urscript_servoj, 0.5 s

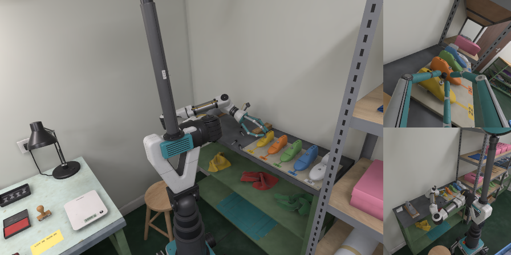R joints 83 -13 82 128 43 59 -27, 100 -590 73, -89 -28 -35, -28 96 -6, 25, tips 0 -25 200, 14 8 199, -13 8 199. Torso joints 238. Base. Camera -764 304 813, 78 -39 -49, -49 -87 -9
servoj([1.4545, -0.2248, 1.4241, 2.2375, 0.7496, 1.0255, -0.4662])
rq_move(219)
set_thumb([0.000, -0.025, 0.200])
set_index([0.014, 0.008, 0.199])
set_middle([-0.013, 0.008, 0.199])
set_torso([0.238])
set_base([0.000, 0.000, 0.0000])

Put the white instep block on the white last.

servoj([1.5264, -0.2214, 1.3585, 2.1734, 0.7064, 1.1191, -0.4737])
rq_move(220)
set_index([0.014, 0.007, 0.199])
set_base([0.000, 0.000, 0.0001])
